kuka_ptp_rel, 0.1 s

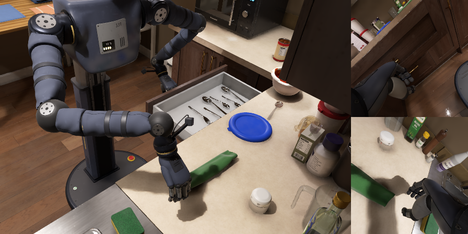R joints 67 24 -65 73 49 -79 42, 658 -134 986, -21 -1 -98, 98 2 -21, 38, tips 15 20 125, 21 74 125, 4 73 126, -12 74 122, -28 75 109. L joints -9 69 -109 98 -82 -80 149, 43 367 729, 22 -3 -97, -97 10 -23, 9, tips 15 -34 124, 21 -59 125, 4 -58 125, -12 -59 121, -28 -62 109. Torso joints 775. Base. Camera 1074 -556 1741, -56 54 -63, 65 76 7

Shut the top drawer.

R: PTP_REL {A1 0.01, A2 -0.09, A3 0.00, A4 -0.25, A5 0.03, A6 0.09, A7 -0.13}
R: GRIP(38.8)
L: PTP_REL {A1 2.02, A2 1.41, A3 1.53, A4 2.01, A5 1.94, A6 3.17, A7 -0.68}
L: GRIP(10.4)
L: SET_middle({middle_x 0.3, middle_y -0.9, middle_z 0.8})
SET_base({forward 0.2, left 0.0, turn_left -0.05})
